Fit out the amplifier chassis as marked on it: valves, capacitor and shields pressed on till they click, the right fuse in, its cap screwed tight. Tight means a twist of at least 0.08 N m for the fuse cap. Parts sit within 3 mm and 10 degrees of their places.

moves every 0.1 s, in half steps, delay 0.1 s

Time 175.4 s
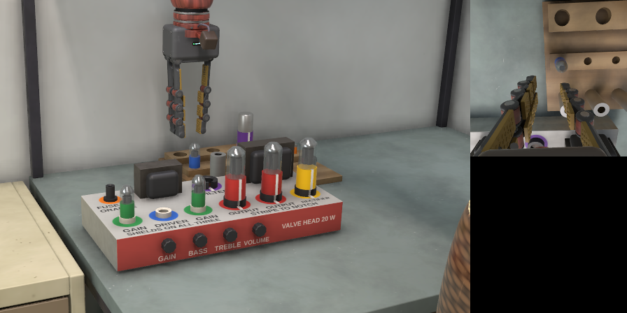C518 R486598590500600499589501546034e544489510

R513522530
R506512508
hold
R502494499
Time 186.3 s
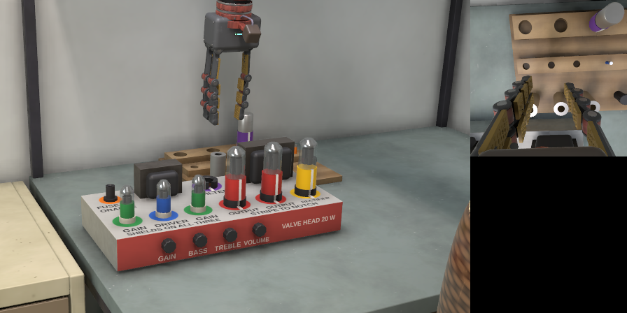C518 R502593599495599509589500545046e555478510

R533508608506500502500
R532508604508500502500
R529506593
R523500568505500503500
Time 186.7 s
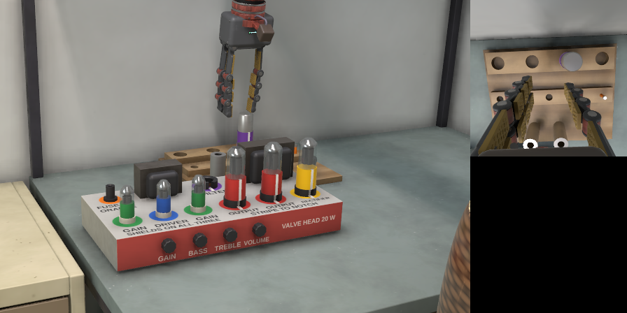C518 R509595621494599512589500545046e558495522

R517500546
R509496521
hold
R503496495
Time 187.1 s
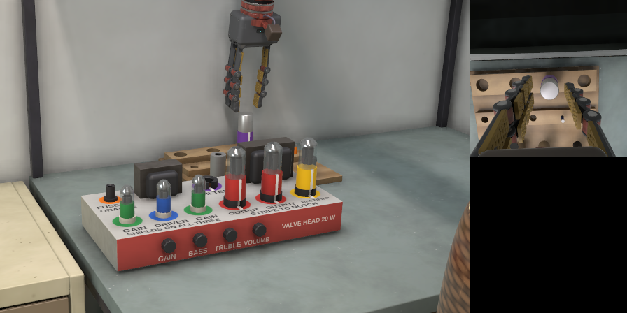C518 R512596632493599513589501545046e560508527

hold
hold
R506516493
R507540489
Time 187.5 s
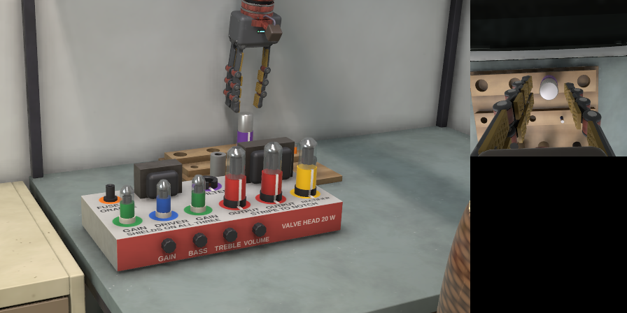C518 R512596632493599514589500545046e560508527

R507566489
R506572493500498500500
R505566495
R503550495502500501476
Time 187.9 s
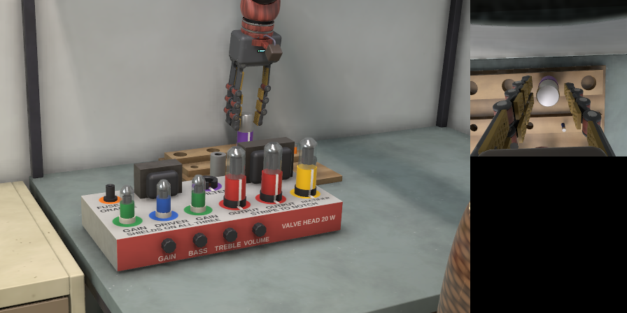C518 R513607631493599514589500545046e560513528

R503524495502500501500
R503506495
R503496495
hold
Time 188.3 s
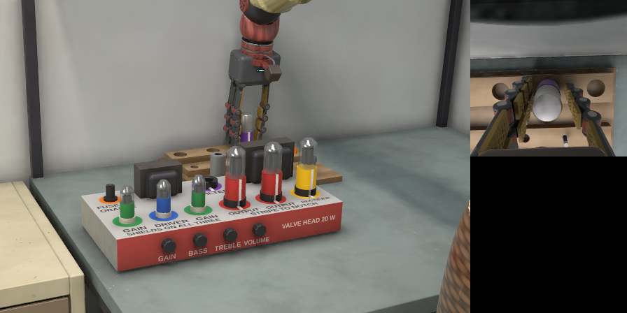C518 R513615631493599514589500546046e559518528

R503498495
hold
hold
hold
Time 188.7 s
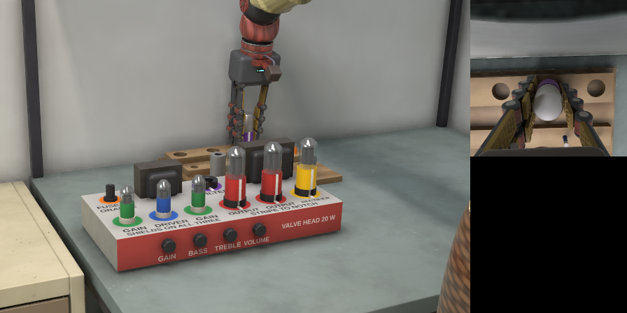C518 R513615631493599514589500546031e559518528

hold
R503492495
R503486495
R503480495
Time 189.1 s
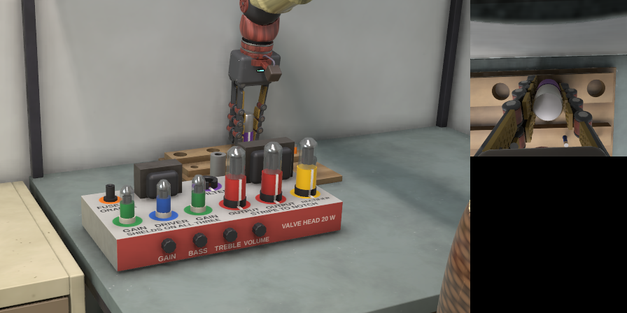C518 R513615631493599514589500546031e559518528

R504472493
R503454490
R500436484
R494426459
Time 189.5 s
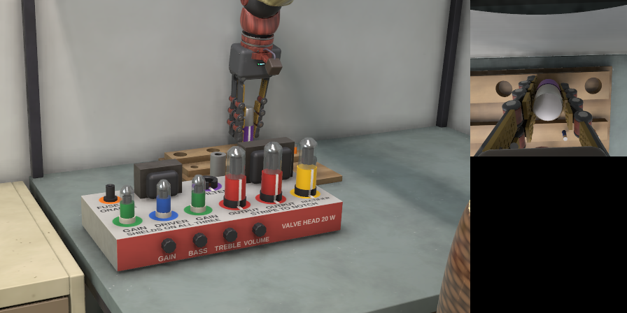C518 R513611631493599514589500546031e559513528

R489428431
R481440406
R479456393
R476470388
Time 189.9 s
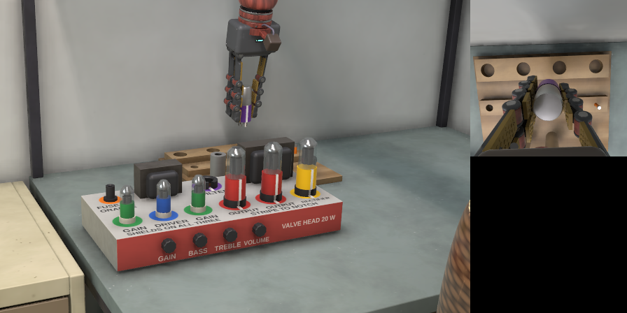C518 R510597619492599515589500546031e559491520

R476472388498502499500
R476472388
R478472389
R478470389
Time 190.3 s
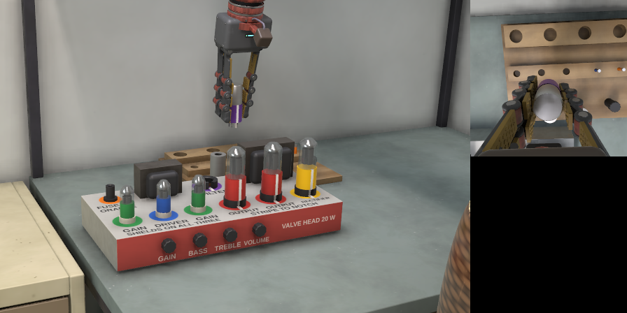C518 R505592597493599515589500545031e557473507

R478470389
R478470389
R476474388
R477488391
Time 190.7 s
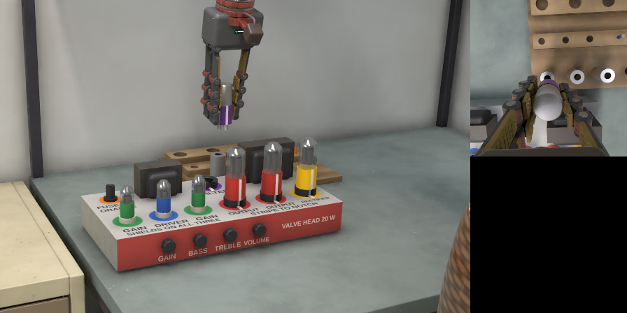C518 R500587575493599515589500545031e556460493

R479508393
R483538417
R491562442
R497564472
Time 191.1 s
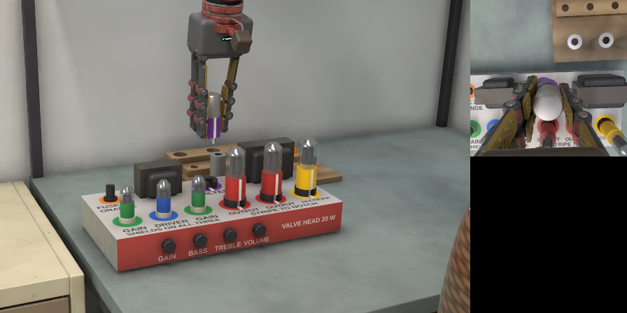C518 R495589554493599515589500545031e554454483

R501550488
R503522497
Re480500520
R502494499
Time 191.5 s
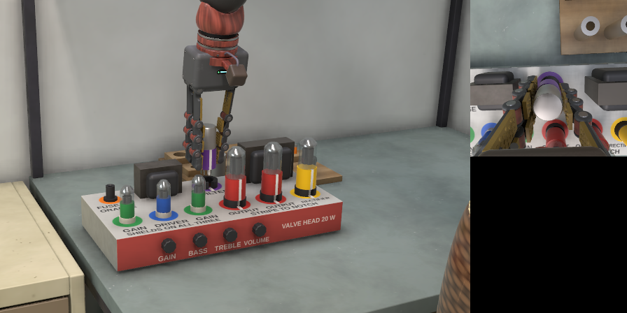C518 R494600551493599514589500545031e551459485

hold
hold
hold
hold
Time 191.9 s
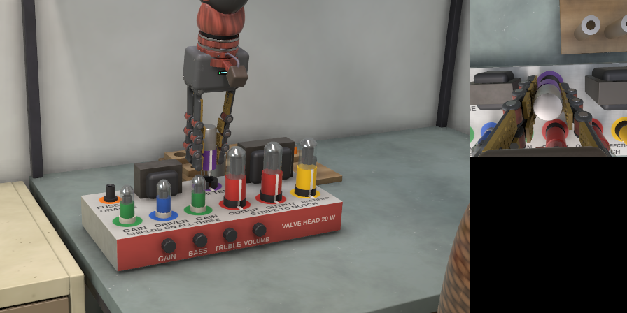C518 R494600551493599514589500545031e551459485

R506502500
R508506500
R506510500
R504510499
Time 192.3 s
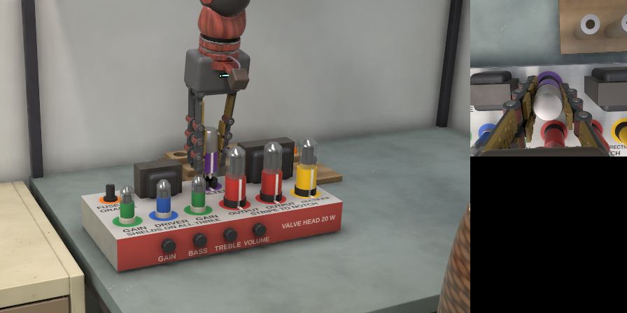C518 R495601551493599514589500545031e551459486

R502516499
R503522497
R505528497
R507534496
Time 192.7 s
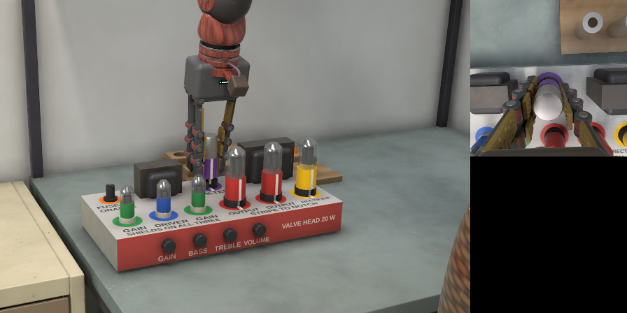C518 R494604551492599515589500545031e550461486

R508540494500500500500
R508542494
R508542494
hold
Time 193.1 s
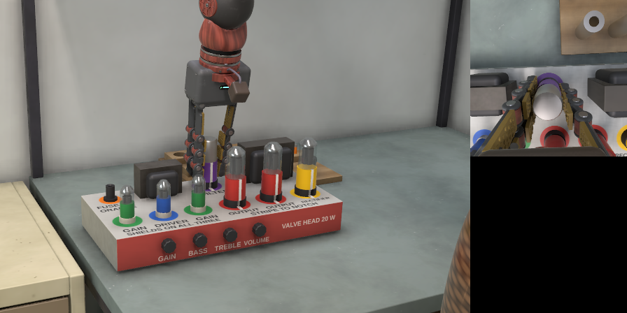C518 R494605551492598516589500545031e549462487

hold
R507522496
R505512497
R505506497
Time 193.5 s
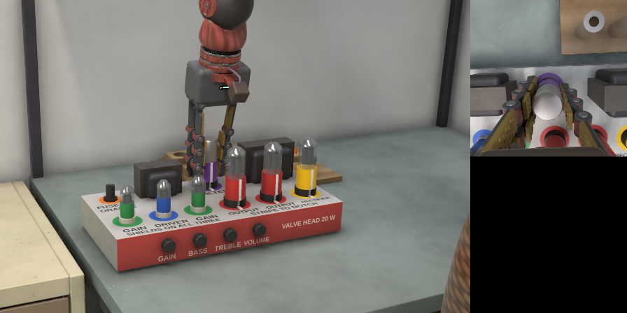C518 R494605551492598516589500545031e549463487

R503502497498500499512
R503500497
hold
R505498497
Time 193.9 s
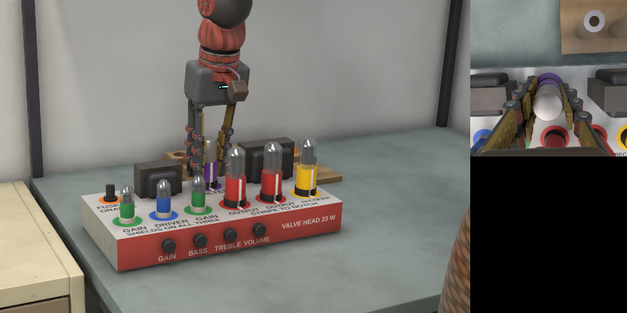C518 R494605551492599515589500545031e549462487

hold
R502496499
hold
hold
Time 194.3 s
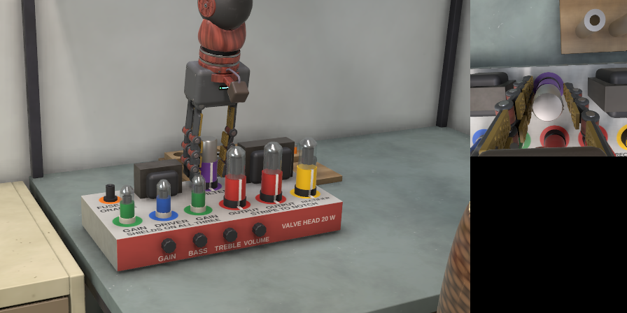C518 R494606551492599514589500545043e549462487

hold
hold
R502472501
R502444501
R502410501
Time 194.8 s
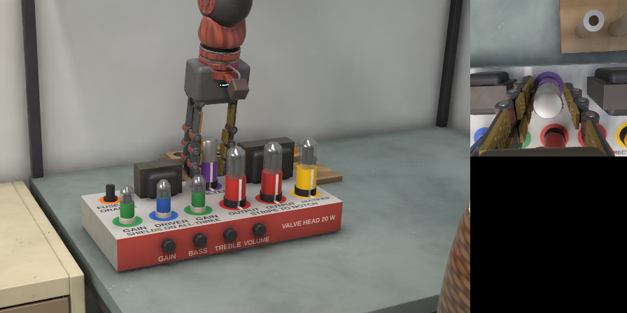C518 R494603551492599514589500545043e550461486

R504398499
R508392510498500499500
R514406524496500499497
R527454553493500496500
